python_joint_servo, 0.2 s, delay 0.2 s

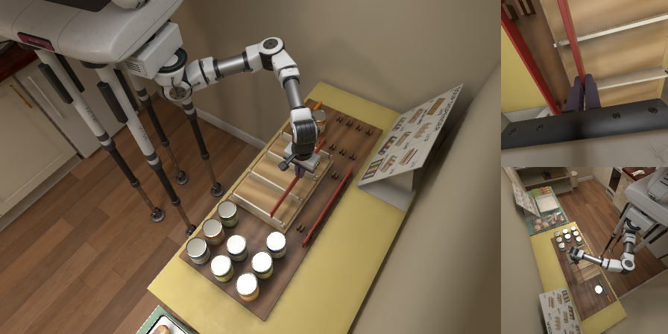R joints -40 100 91 98 81 88 43, 756 -88 138, 1 0 -100, -98 19 0, 5. Torso joints 678. Base. Camera 905 -682 1093, -28 48 -83, 91 42 -6
arm.servo_j([-0.690, 1.737, 1.583, 1.711, 1.415, 1.537, 0.742])
arm.gripper.move(0.005)
torso.move(0.678)
base.move(0.000, 0.000, 0.000)

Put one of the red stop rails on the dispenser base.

arm.servo_j([-0.884, 1.759, 1.521, 2.074, 1.380, 1.529, 0.569])
arm.gripper.move(0.000)
